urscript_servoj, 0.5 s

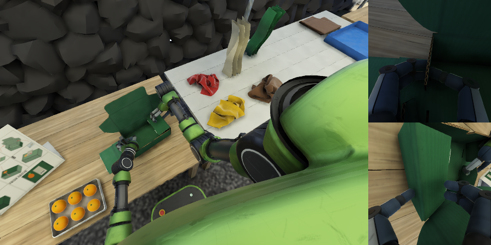R joints -3 19 80 -5 -96 -99, 580 -122 874, -7 57 -82, -19 80 57, 53, tips 0 -36 133, 12 34 134, -12 34 134. L joints -16 -10 91 41 -25 66, 573 104 833, 81 17 -55, 19 -98 -3, 0, tips 0 5 126, 12 -9 131, -12 -9 130. Torso joints 680. Base. Head -29 60. Camera 92 -32 1669, 43 -24 -87, -48 -88 0
servoj([-0.0570, 0.3326, 1.4022, -0.0812, -1.6687, -1.7255]) # right
rq_move(148) # right
set_thumb([0.000, -0.036, 0.133]) # right
set_index([0.012, 0.034, 0.134]) # right
set_middle([-0.012, 0.034, 0.134]) # right
servoj([-0.2820, -0.1670, 1.5937, 0.7097, -0.4307, 1.1435]) # left
rq_move(255) # left
set_thumb([0.000, 0.005, 0.126]) # left
set_index([0.012, -0.009, 0.131]) # left
set_middle([-0.012, -0.009, 0.130]) # left
set_torso([0.680])
set_base([0.000, 0.000, 0.0000])
set_head([-0.4997, 1.0516])

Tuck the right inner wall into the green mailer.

servoj([-0.0497, 0.3273, 1.3935, -0.0688, -1.6591, -1.7214]) # right
rq_move(155) # right
set_index([0.012, 0.029, 0.131]) # right
set_middle([-0.012, 0.030, 0.131]) # right
servoj([-0.2840, -0.1691, 1.5841, 0.7448, -0.4070, 1.1005]) # left
set_thumb([0.000, -0.011, 0.113]) # left
set_index([0.012, 0.006, 0.122]) # left
set_middle([-0.012, 0.006, 0.121]) # left
set_base([0.000, 0.000, 0.0002])
